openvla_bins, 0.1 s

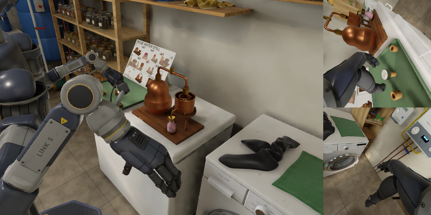R -26 156 497, 1 84 55, 96 15 -25, 96, tips 15 -12 123, 21 106 124, 4 106 125, -13 107 122, -28 104 102. L -265 -121 1368, 25 57 78, -81 -32 49, 58, tips 15 -10 125, 23 -83 125, 7 -84 125, -10 -40 66, -21 -39 60. Base. Camera 712, 2 -85 -53

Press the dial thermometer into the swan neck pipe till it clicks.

128 128 128 128 128 128 255 128 128 128 128 128 128 128 128 128 128 128 128 128 128 128 129 133 132 128 128 128 135 128 127 128 128 130 128 128 129 128 128 128 128 128 128 128 128 128 128
